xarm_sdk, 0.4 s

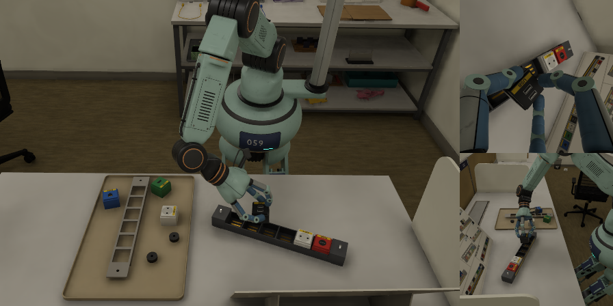R 445 -21 119, 1 76 -65, 94 22 26, 33, tips 0 -29 147, 10 6 141, -26 20 147. Base. Camera 1164 -128 855, -79 2 -62, 1 100 2
arm.set_servo_cartesian([445.2, -20.5, 118.8, 158.3, -45.2, 118.6])
arm.set_gripper_position(195)
arm.move_thumb(0.0, -28.6, 147.1)
arm.move_index(9.9, 5.7, 140.9)
arm.move_middle(-26.4, 19.7, 147.1)
base.move(0.0, 0.0, 0.0)

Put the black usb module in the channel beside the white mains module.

arm.set_servo_cartesian([474.2, 45.5, 105.3, 158.2, -46.5, 105.2])
arm.set_gripper_position(104)
arm.move_thumb(0.0, -15.1, 142.9)
arm.move_index(9.7, 5.5, 140.8)
arm.move_middle(-14.5, 1.4, 140.8)
base.move(-0.1, -0.2, 0.0)
